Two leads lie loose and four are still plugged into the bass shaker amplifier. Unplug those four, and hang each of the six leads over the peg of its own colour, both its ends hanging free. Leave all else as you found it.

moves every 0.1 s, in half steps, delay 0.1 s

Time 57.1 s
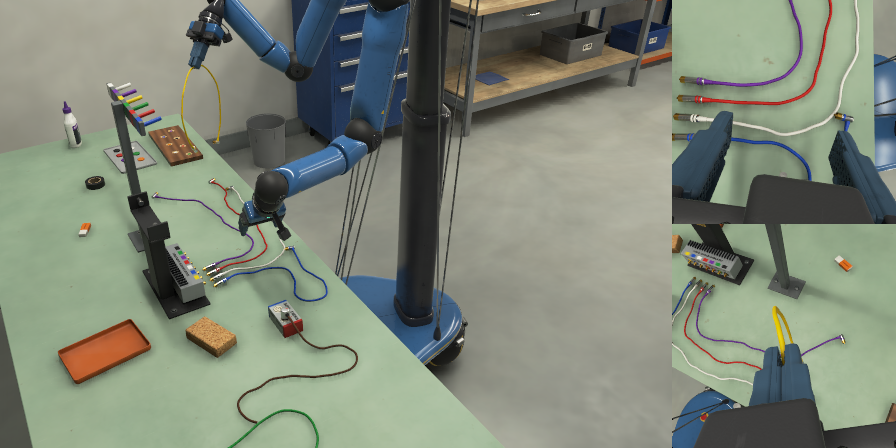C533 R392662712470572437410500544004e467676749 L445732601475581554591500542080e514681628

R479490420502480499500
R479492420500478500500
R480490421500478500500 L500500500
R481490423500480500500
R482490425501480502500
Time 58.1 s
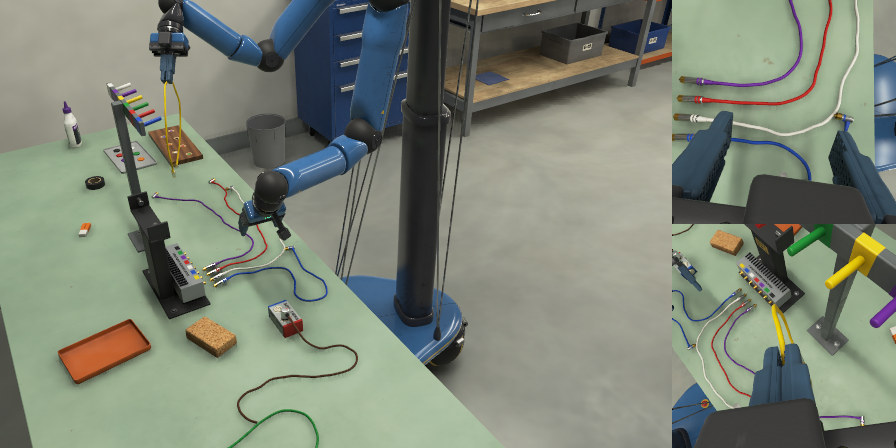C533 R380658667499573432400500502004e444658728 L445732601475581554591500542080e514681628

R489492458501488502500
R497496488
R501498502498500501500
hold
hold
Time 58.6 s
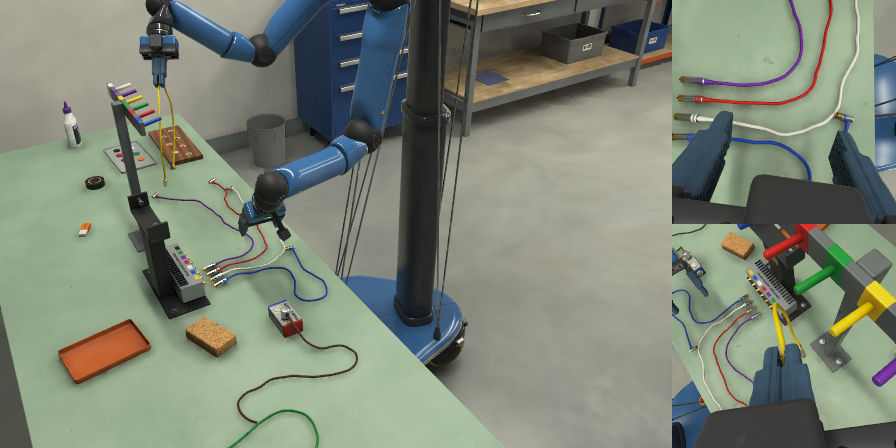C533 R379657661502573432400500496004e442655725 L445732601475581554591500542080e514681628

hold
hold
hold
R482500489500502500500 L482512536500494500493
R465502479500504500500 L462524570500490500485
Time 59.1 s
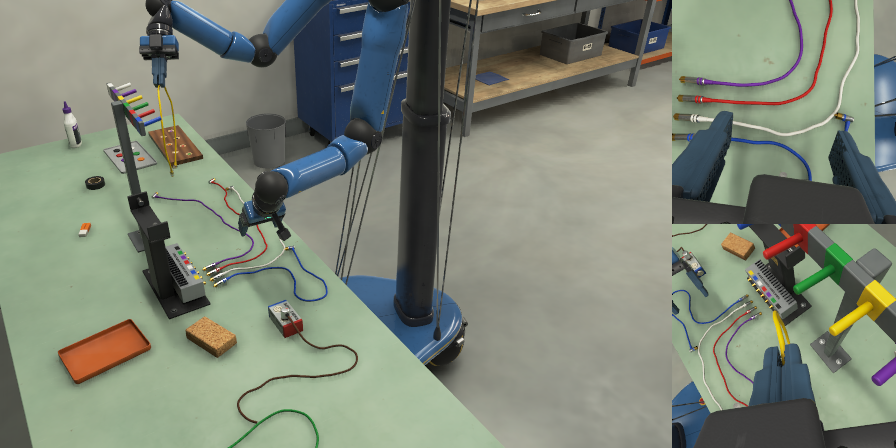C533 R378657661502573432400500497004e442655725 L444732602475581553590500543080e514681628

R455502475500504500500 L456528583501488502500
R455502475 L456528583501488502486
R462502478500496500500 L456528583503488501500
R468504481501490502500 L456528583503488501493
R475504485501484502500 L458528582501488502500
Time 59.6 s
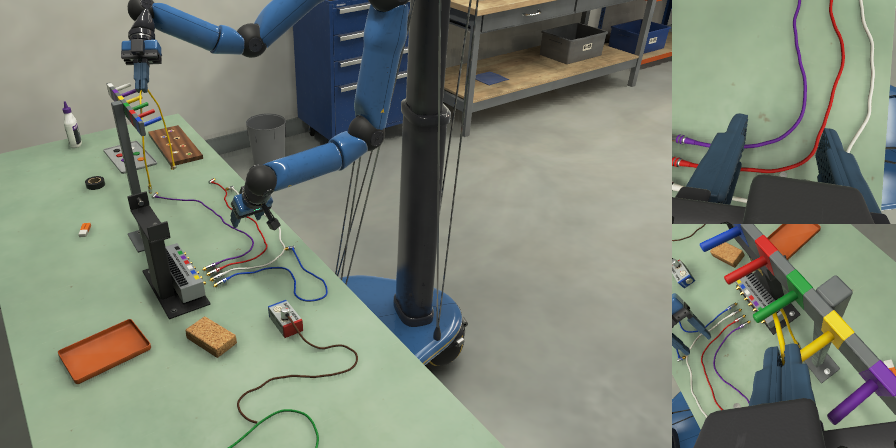C533 R367658654503573432400500496004e435646722 L432740624469580551585499552051e517682636

R479504487500480500500 L459528584501488502493
R478504490498480501500 L457528585501488502500
R478506490498482501510 L456528583502488503492
R487504494500488500500 L455528582504488502500
R495502496 L458524575503488501500
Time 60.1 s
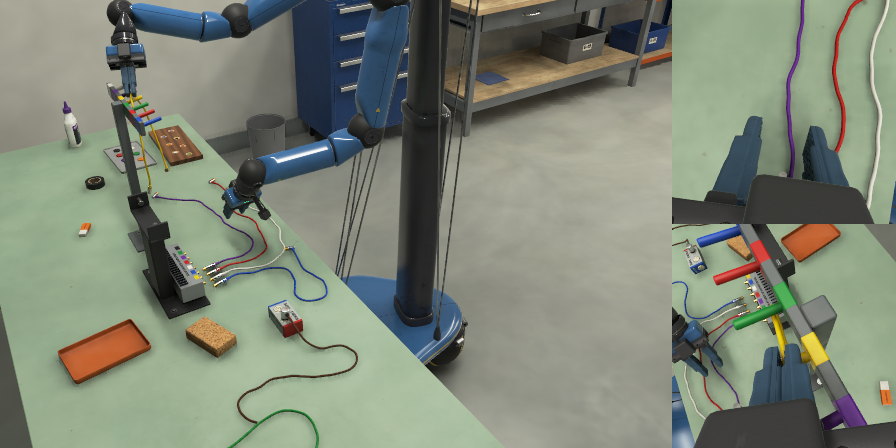C533 R362659651515573433402500478004e427631719 L420748647463579548579500561035e516682640

R499500498501500502500 L474514547
hold
hold
hold
L500500500
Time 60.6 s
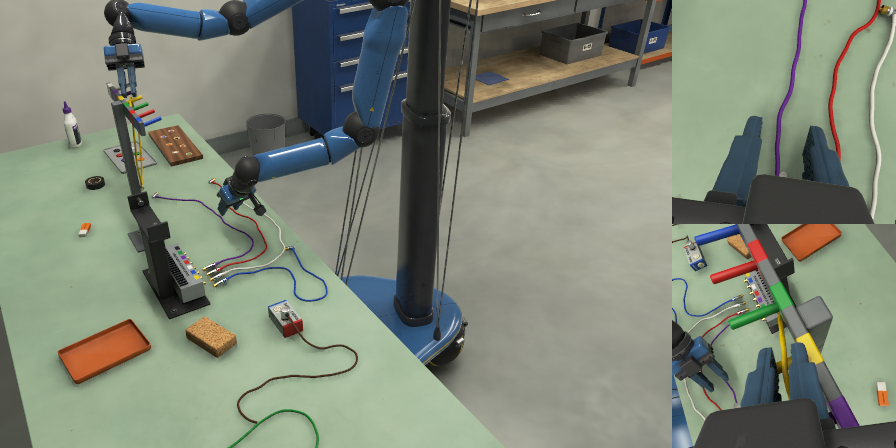C533 R361659651515573433403500478013e426629718 L415751655461579547576499564035e514682641

hold
hold
hold
hold
hold
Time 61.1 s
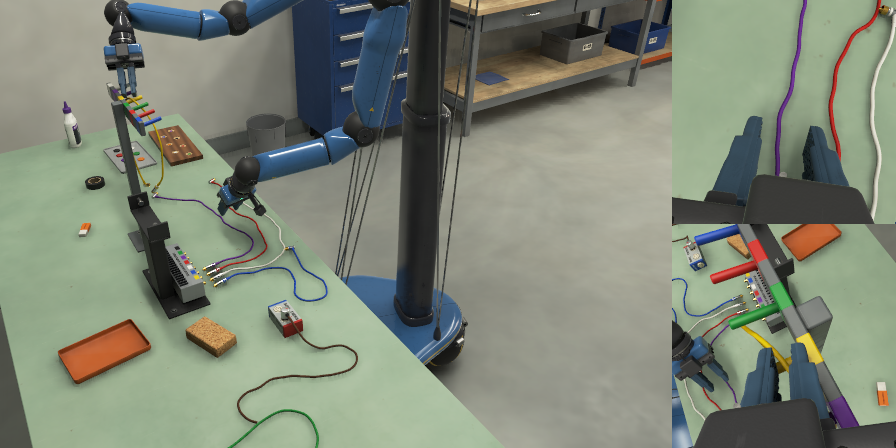C533 R361659651515573433403500478013e426629718 L415751655461579548576499564035e514682641

L501500497
hold
hold
hold
hold
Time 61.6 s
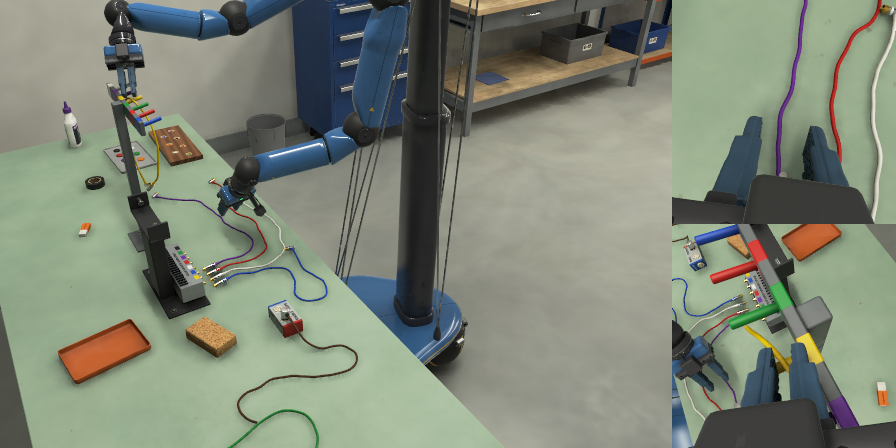C533 R361659651515573433403500478013e426629718 L415751655461579548576499564035e513682641

R503498498 L499502503500500500494
R510482501 L487522517
R517464506500500500506 L472542532500500500488
R537470520 L470550536
R557484534499500498511 L473548534
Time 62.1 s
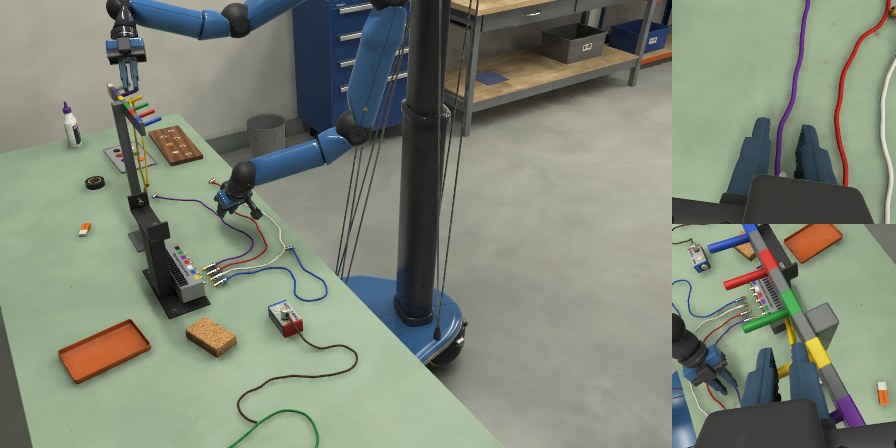C533 R365654652515573434403499478014e428634719 L410759660461579548577499564023e506680641

R571496542 L482538524
R576498544500500500516 L491526512
R577500541497500502500 L498514504
R502498499500500500500 L502498499
hold
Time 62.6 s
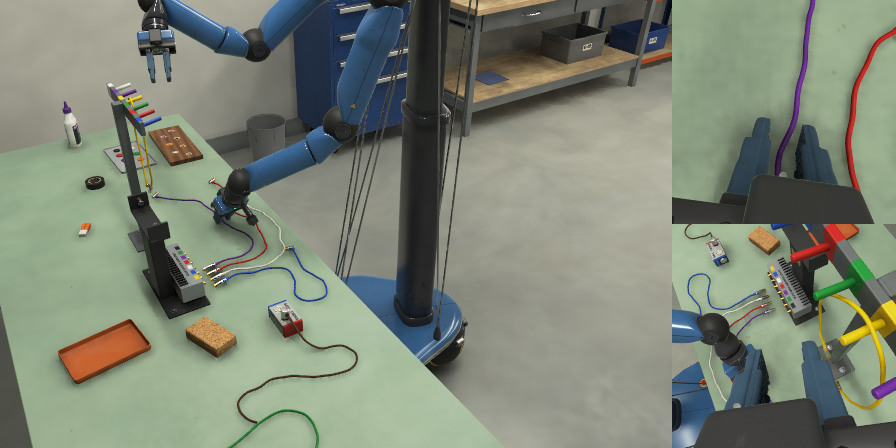C533 R381654662513572432402498479030e438651725 L408764663461579547576499565023e500678642

hold
hold
hold
hold
hold
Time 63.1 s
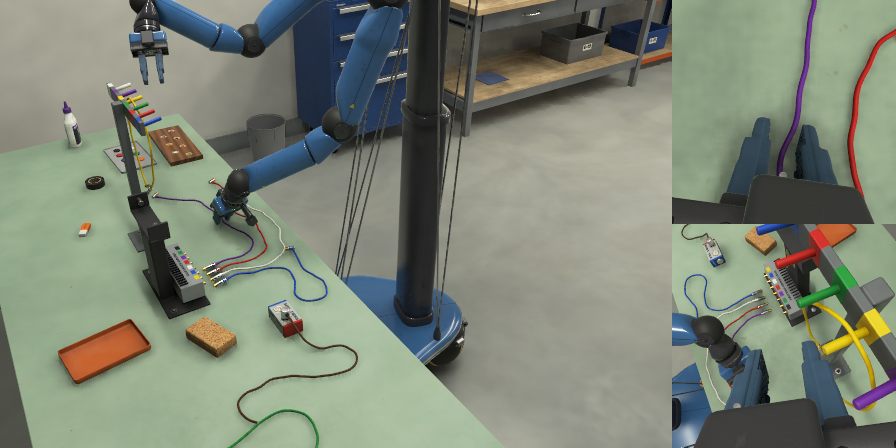C533 R376654659514573433402499478030e435647723 L407764663461579547576499564023e500678642

hold
hold
hold
hold
hold
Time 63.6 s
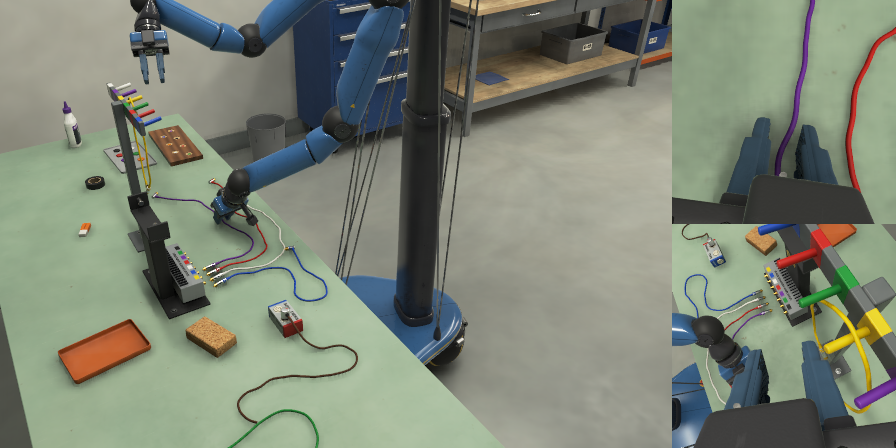C533 R377653659514573433402499478030e435647723 L407764663461579548576499564023e500678642

hold
hold
hold
hold
L500502500500500500476
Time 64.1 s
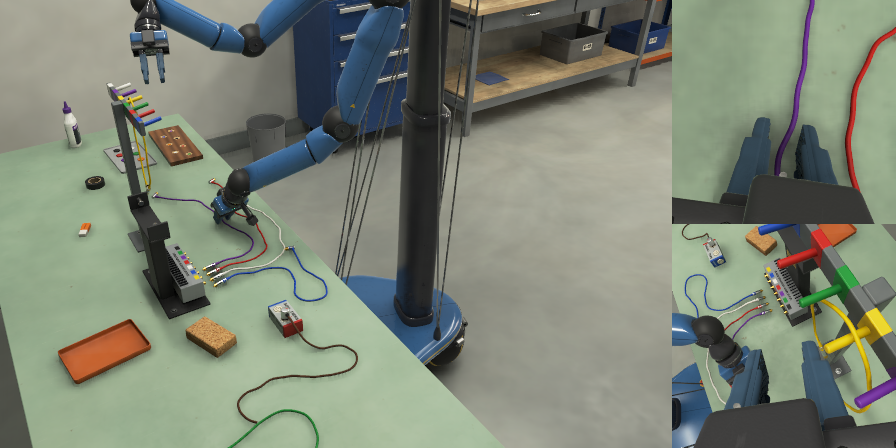C533 R377653659514573433402499478030e435647723 L407764663461579547576499564023e500678642

hold
hold
hold
hold
hold
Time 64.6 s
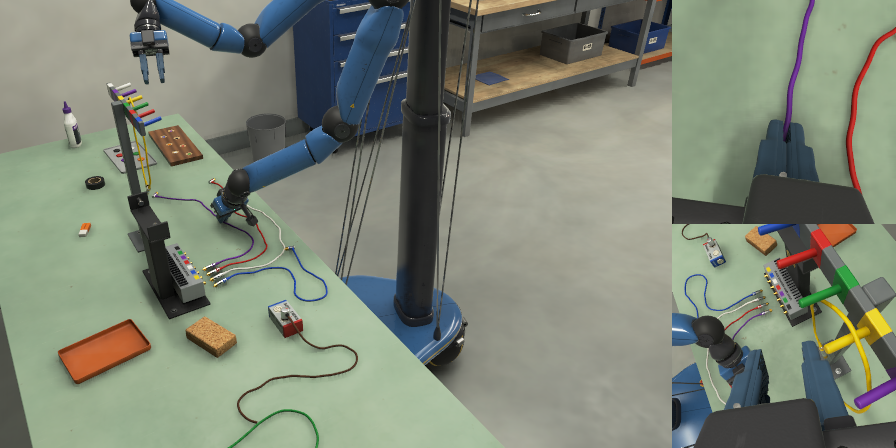C533 R377653659514573433402499478030e435647723 L407764663461579548576499564003e500678642

hold
hold
hold
R512502541498502501500 L500474500
R521508580495502503507 L500444500
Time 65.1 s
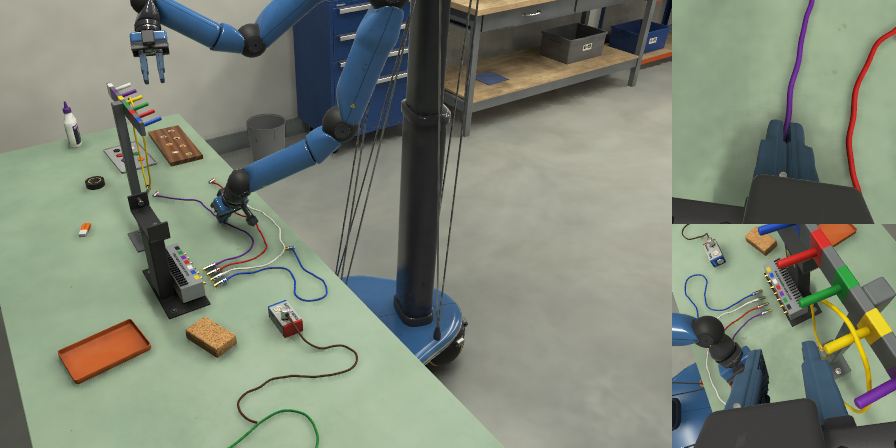C533 R377654662514573433402499479030e436649725 L407762663461579547576499564003e501679642

R524528590495504503500 L499420503501498502500
R523550584498504504515 L500408504
R519568572500500504500 L499402503503496501500
R516576563504498502508 L497402499504494502500
R513582559505498501500 L499402498
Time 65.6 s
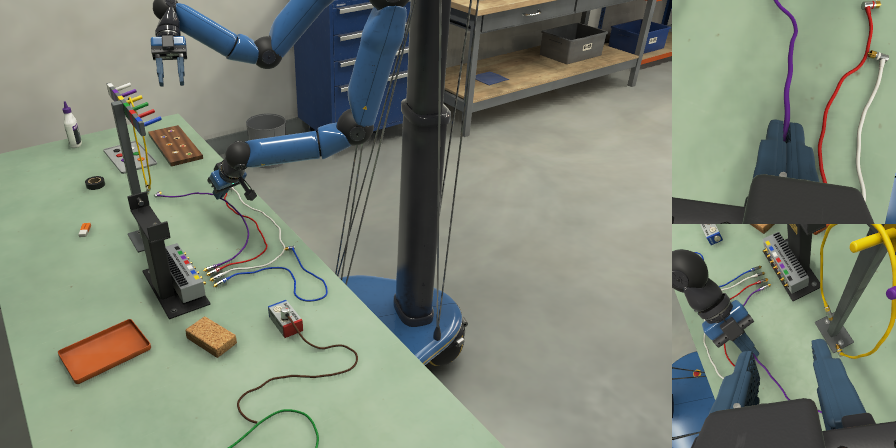C533 R382666683510572431402495481051e444660736 L407741664459578547575500566003e509681642

R513582559507498500508 L499400498503496501500
R515580561509496499500 L498398501503496501500
R516580563509496499509 L498398501502496503500
R516580563509496499500 L498400501502496503500
R517580562508494498508 L499400503503494501500
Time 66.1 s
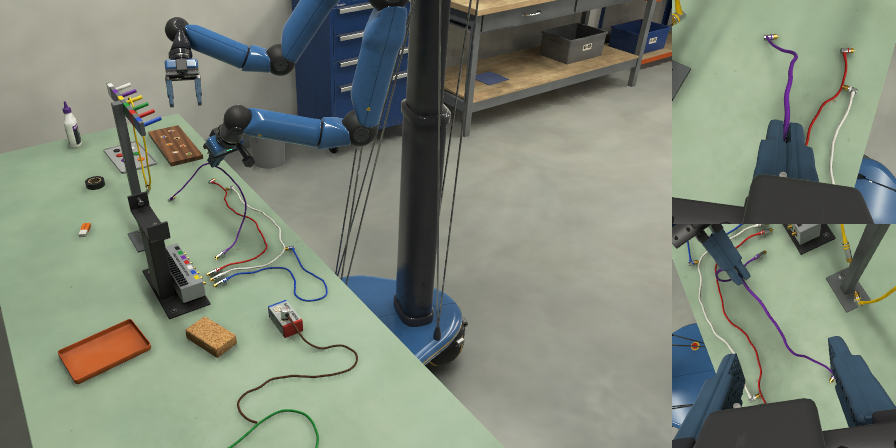C533 R386690701512577437403496477070e455669744 L407711663454576546572500570003e512682643

R517580562510494497500 L495398503503494501500
R515580561508496498508 L490400503502496503500
R515580561506496499500 L487402505502494503500
R515580561507498500508 L483402510503492501500
R516580563505498501500 L477404516503492501500
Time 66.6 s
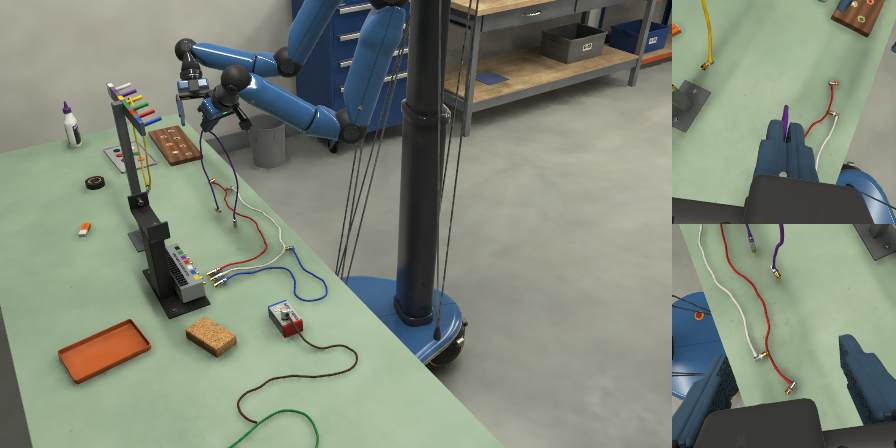C533 R391713718516581443404500473094e461673750 L404684664450574545567500574003e503679643

R514572556505498501500 L468410521501490502500
R508544534 L457418525501488502500
R503514512 L446428527501488502500
L438442524501488502500
L433456520501490502500
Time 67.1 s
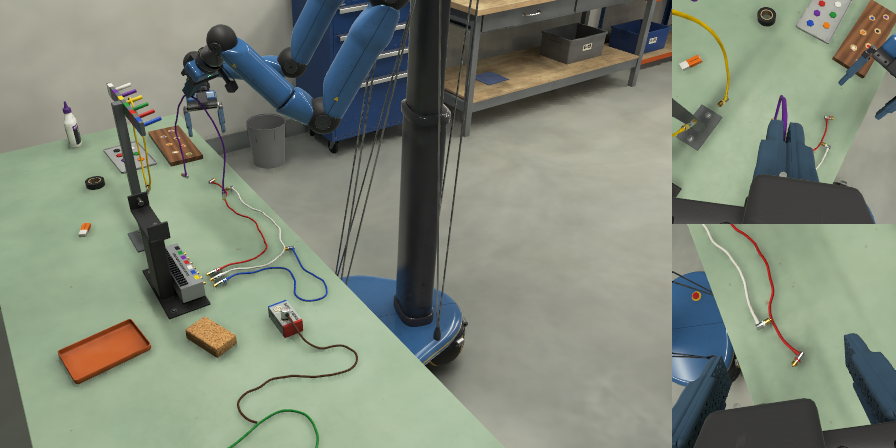C533 R392723726516582445404500472094e463674752 L393664670445574540560500580003e488673645

L433468516501492502500
R502500499 L432478514501492502500
L431484512500494500500
L437488511500494500500
L462492506
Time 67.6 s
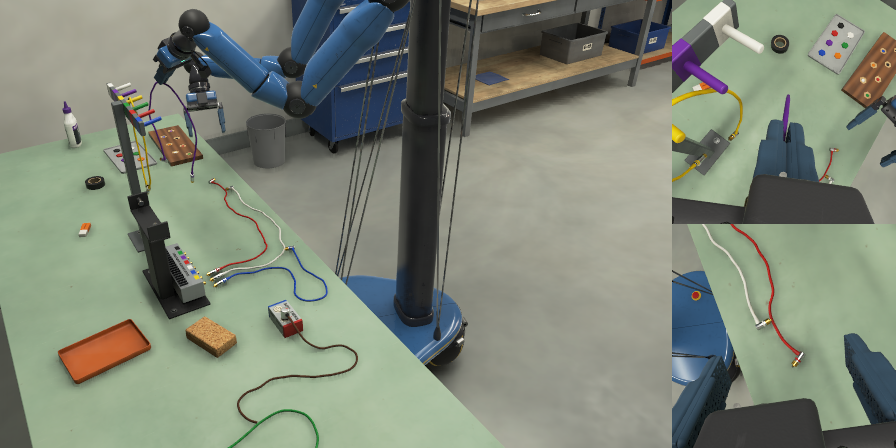C533 R393723726516582445404500472094e463674752 L374657674443573537554500584003e473663648

hold
hold
hold
hold
hold
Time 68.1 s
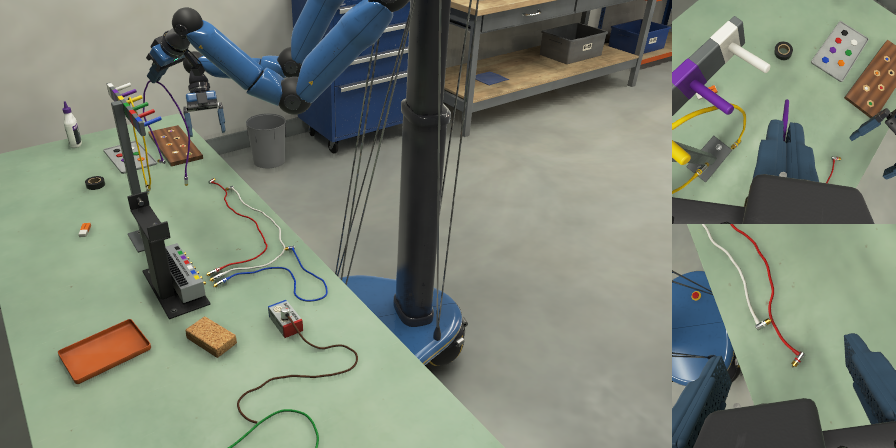C533 R393723726516582445404500472094e463674752 L371657675442573536553500585003e470661649

hold
hold
hold
hold
hold
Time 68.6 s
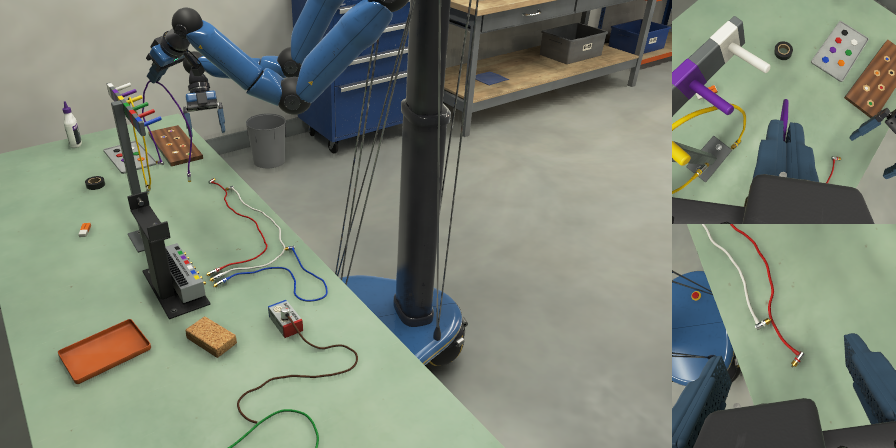C533 R392723726516582445404500472094e463674752 L371657675442573536553500585003e470661649

hold
hold
hold
hold
L480498489
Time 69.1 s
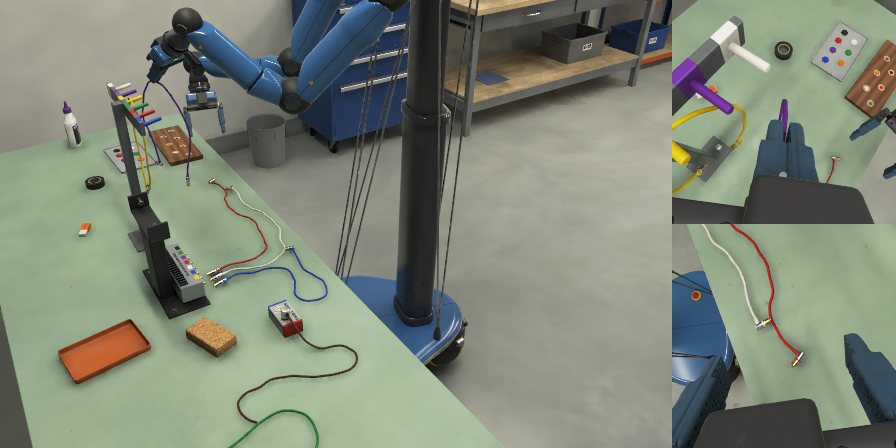C533 R392723726516582445404500472094e463674752 L371657675442573536553500585003e470661649

L462498478
L455500475
L455500475
L459500477500506500500
L467500482500514500500
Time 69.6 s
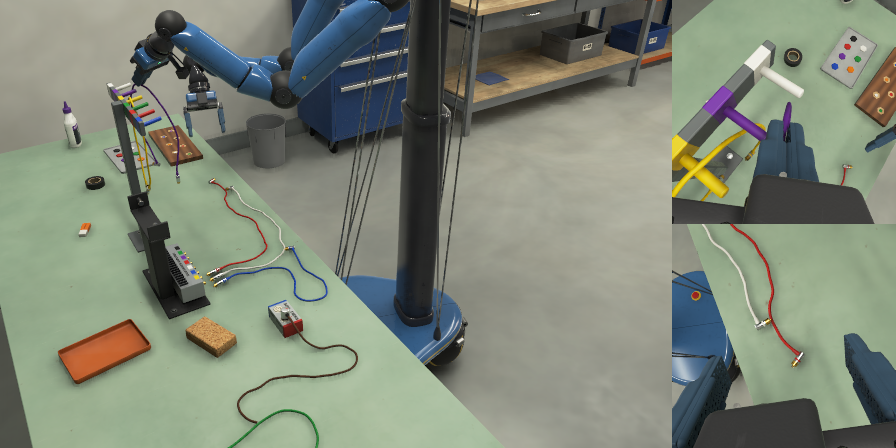C533 R392723726516582445404500472094e463674752 L360657669443573537555499584003e463654645

L475502485499522503500
L479504487499526503500
L480506489500528500500
L481506488500526500510
L489502493500516500500
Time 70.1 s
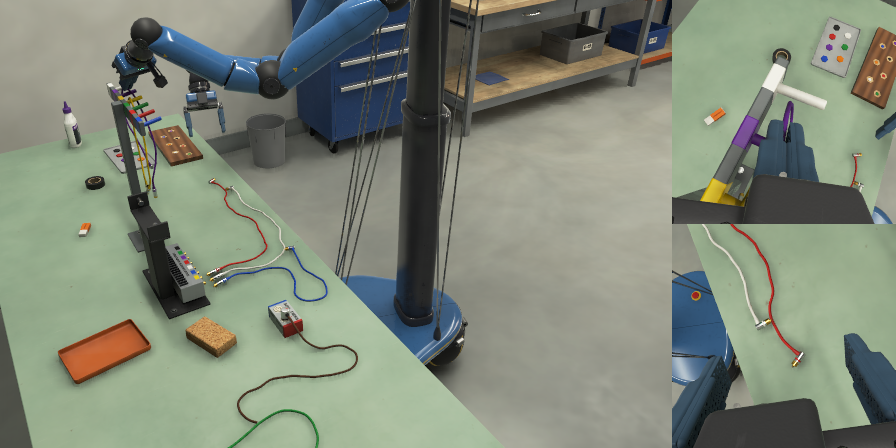C533 R393723726516582445404500472094e463674752 L354658665452573549571500570003e457647641

hold
hold
hold
hold
hold
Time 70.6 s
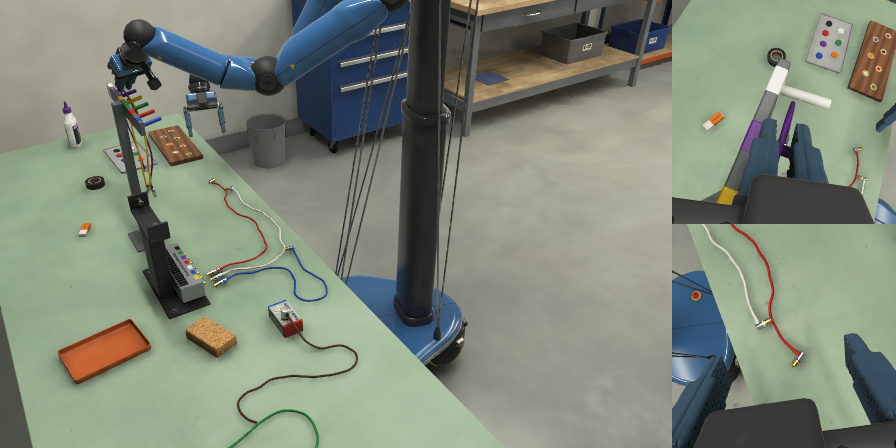C533 R393723726516582445404500472094e463674752 L353658665454573551574500567013e455644640

hold
hold
hold
hold
L513476506
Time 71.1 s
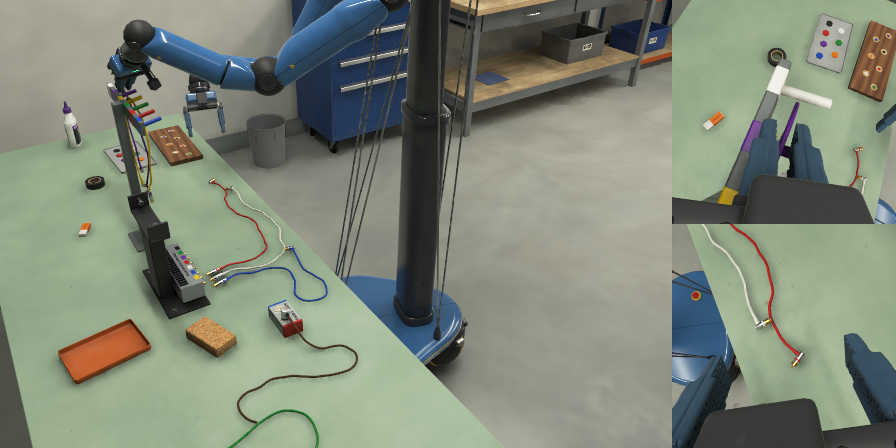C533 R392723726516582445404500472094e463674752 L353658665454573551574500567013e455644640

L530458515500500500508
L556468532
L580490546500500500515
L593506548
L593520541
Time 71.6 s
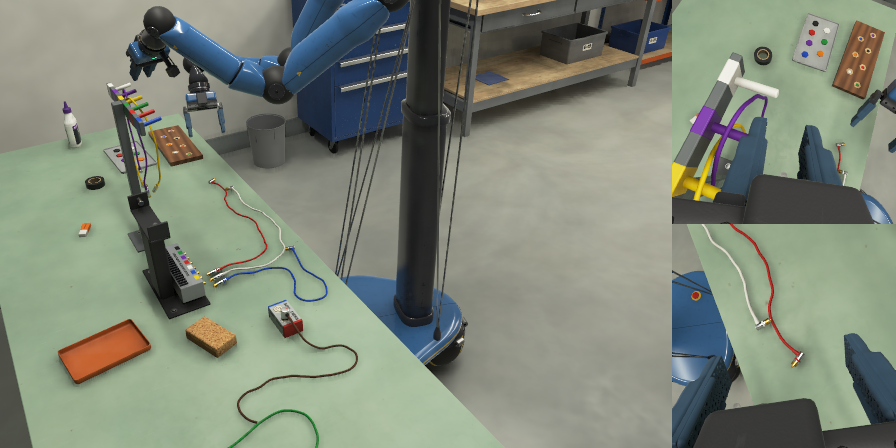C533 R392723726516582445404500472094e463674752 L369653674453573550574501567028e463654644

L587544523499502498500
L575566503498504497503
L565580488498504497500
L557588479498504497500
L556588477498504497500
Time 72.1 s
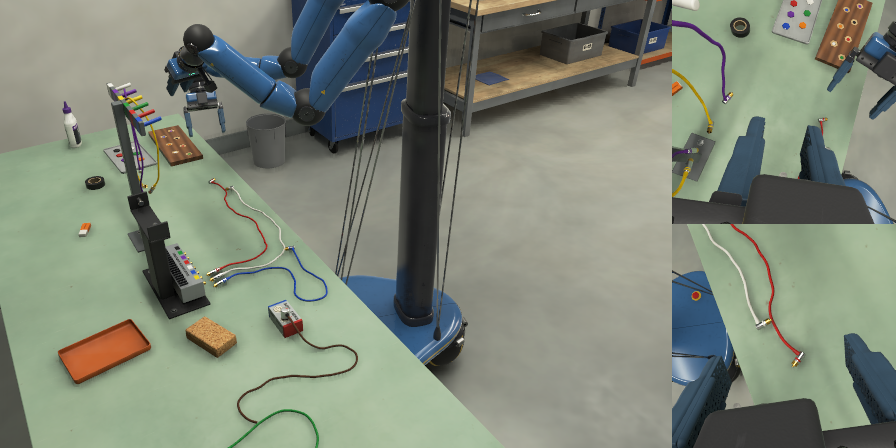C533 R393723726516582445404500472094e463674752 L388668675456574550575501566031e478667645

L556588477
L556588477499504498500
L556588477496504498500
L556588477496504498500
L556586477496504498503
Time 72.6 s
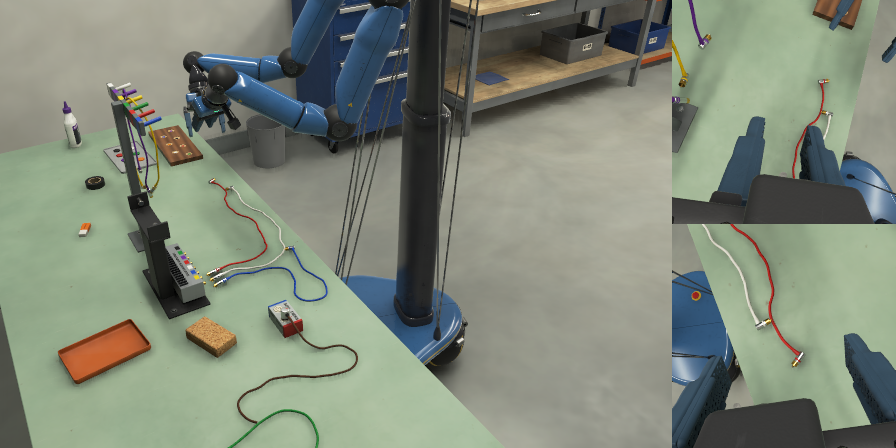C533 R393723726516582445404500472094e463674752 L404695668459576550578500563031e503679643

L555586475
L554588478499502498500
L556588477498504497500
L556586477496504498500
L554586478
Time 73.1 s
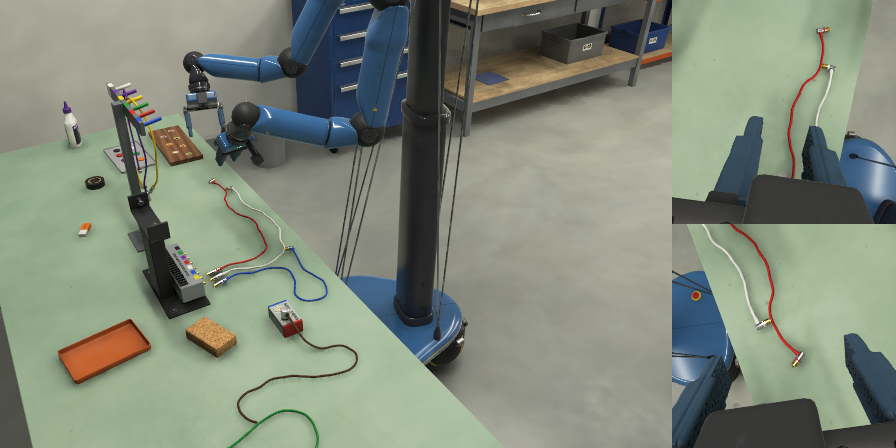C533 R393723726516582445404500472094e463674752 L418717662462578550579500561034e517683643

L554588478497502499500
L555588475496504498500
L556586477
L554586478496502498500
L551580477496502498500
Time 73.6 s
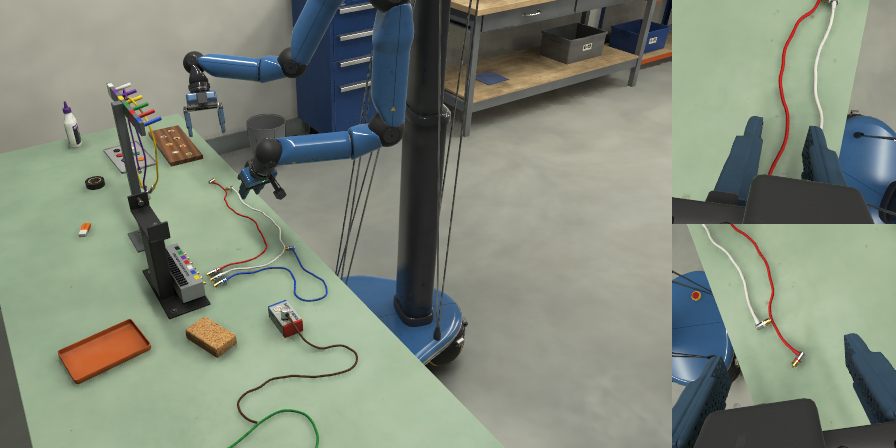C533 R393723726516582445404500472094e463674752 L433741656465580549581500559034e530683644

L533548485
L511516496
hold
hold
L498502504500500500495
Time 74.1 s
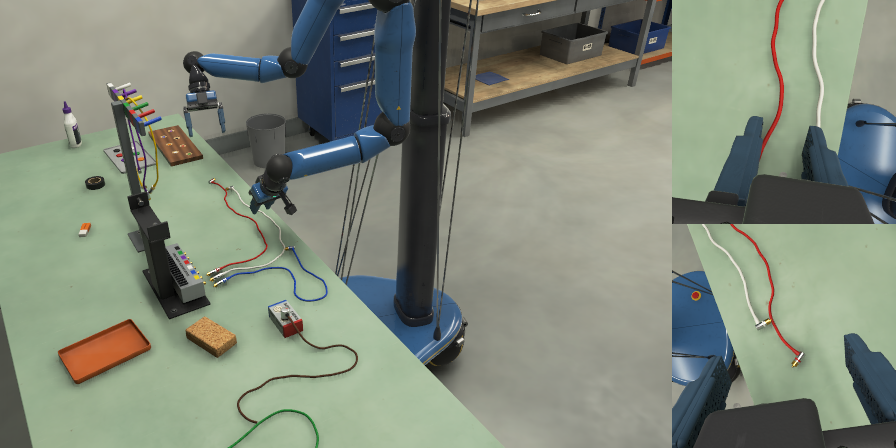C533 R393723726516582445404500472094e463674752 L439750654465581548581500558034e534683645

L487522517
L476544530500502500490
L469552534
L472548532
L483536522
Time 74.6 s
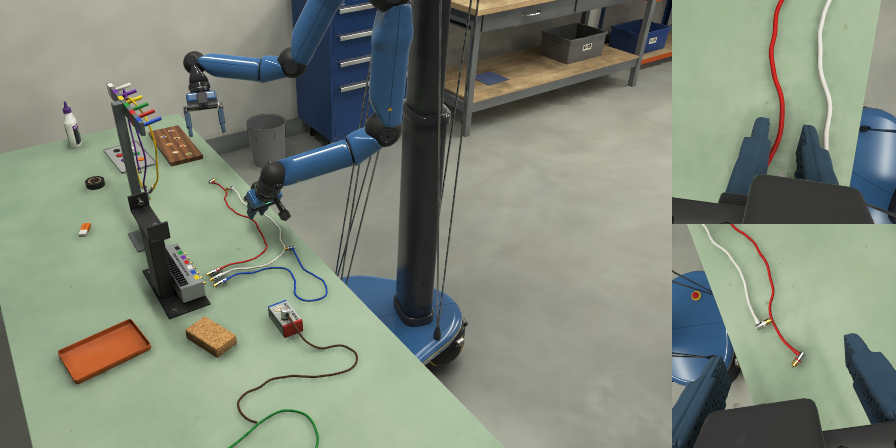C533 R392723726516582445404500472094e463674752 L433760661466581549582500557024e526683644

L491522512
L498514504
L500508500
L500504500
hold
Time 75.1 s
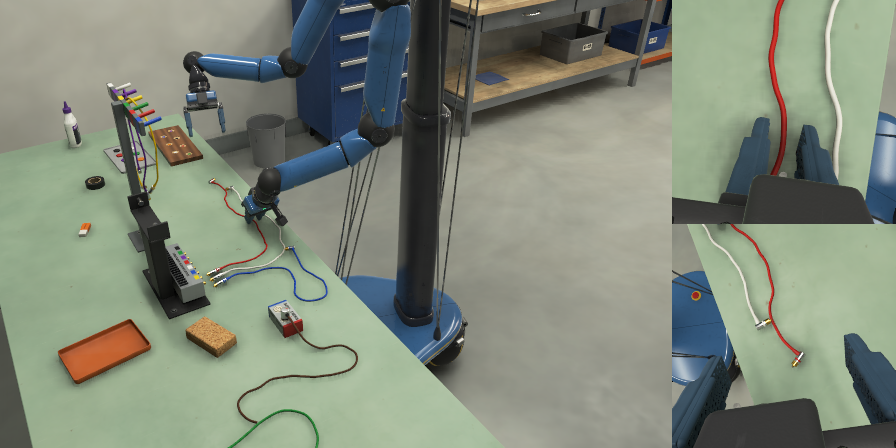C533 R393723726516582445404500472094e463674752 L431764663466580548582500557024e523683643

hold
L500500500500500500475
hold
hold
hold
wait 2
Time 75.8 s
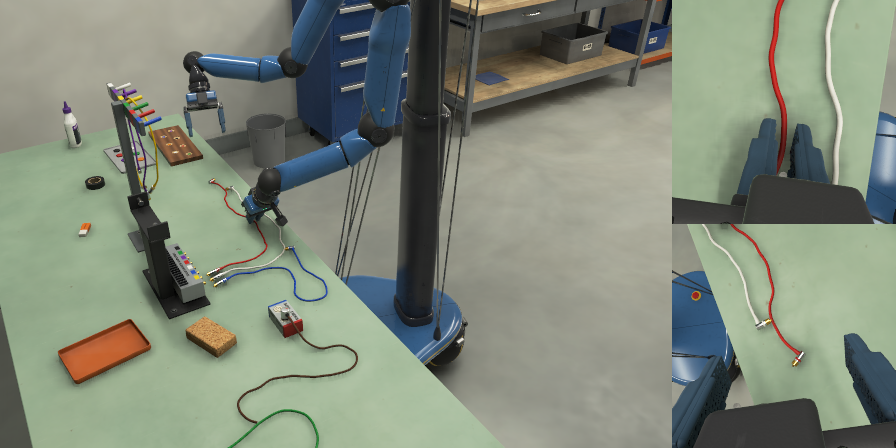C533 R393723726516582445404500472094e463674752 L431764663466580548582500557004e523683643

L500500500
hold
hold
hold
L500496500
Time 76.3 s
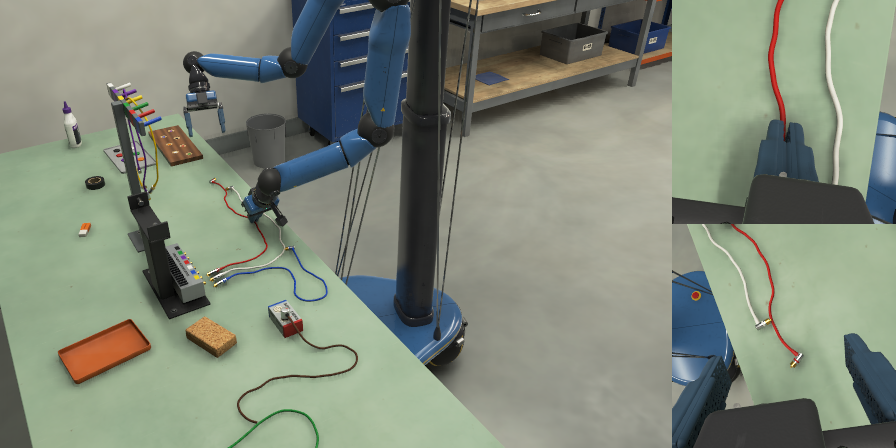C533 R393723726516582445404500472094e463674752 L431764663466581548582500557003e523683643

L500472500
L500444500500498500500
L497422499
L495410499503496501500
L494402497504494502500
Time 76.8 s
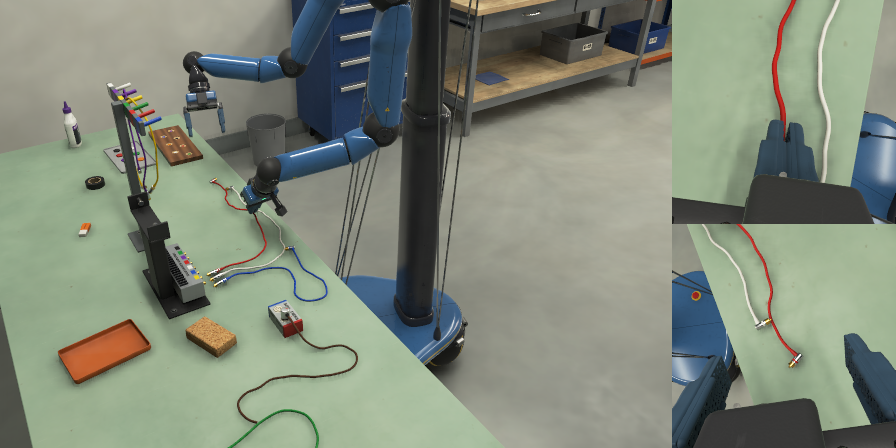C533 R392723726516582445404500472094e463674752 L431754662465581548581500558003e528683644

L494400497504494502500
L491400496504494502500
L489400497504494502500
L491400496504494502500
L491400496504494502500
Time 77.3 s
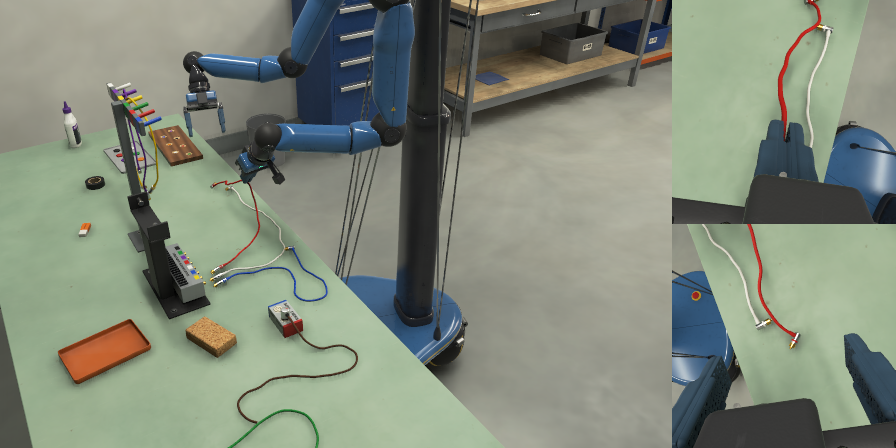C533 R393723726516582445404500472094e463674752 L429726661460579548578501563003e531683644

L490400494504494502500
L488400495504494502500
L488400495504494502500
L487400494504494502500
L481400490504492502500
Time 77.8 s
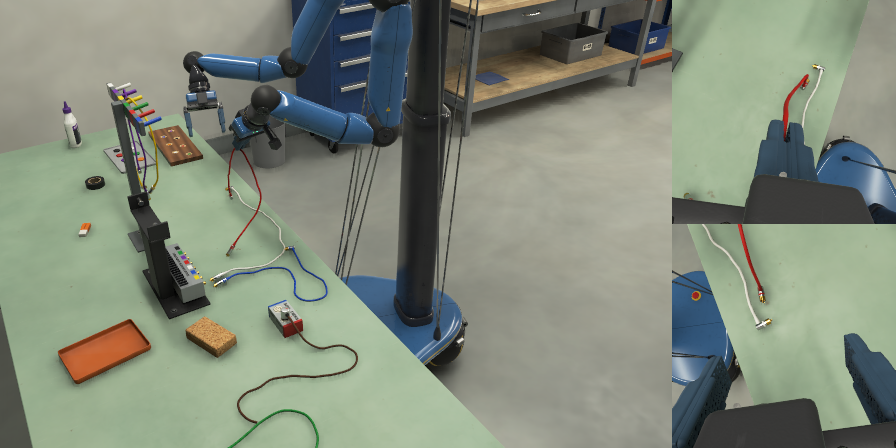C533 R393723726516582445404500472094e463674752 L427699660456576547573501568003e526683644

L477402488504490502500
L470406485504488502500
L465410479503486501500
L454418473501486502500
L447428468501486502500
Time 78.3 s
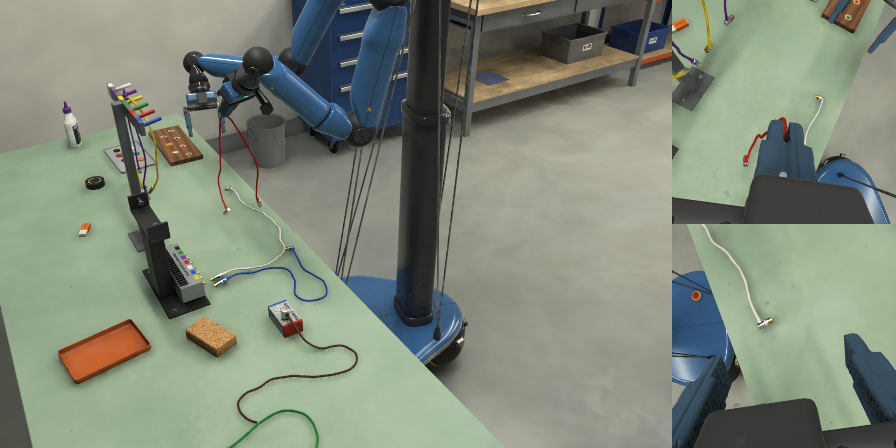C533 R393723726516582445404500472094e463674752 L418670655449574544565500576003e505680640

L441444465501486502500
L438458464501488502500
L438472464500490500500
L438480462500490500500
L438486462498492501500
